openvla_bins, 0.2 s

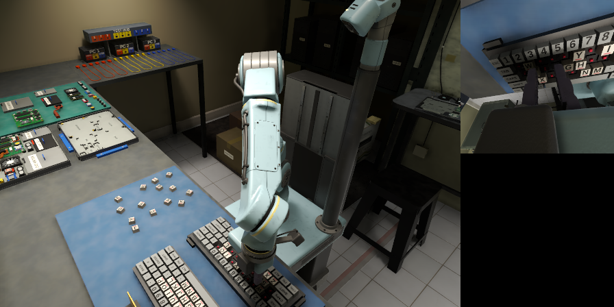R 56 268 661, 0 83 56, -59 -45 67, 24. Camera 1508, 1 -83 -56

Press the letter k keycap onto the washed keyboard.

112 115 146 128 139 136 85
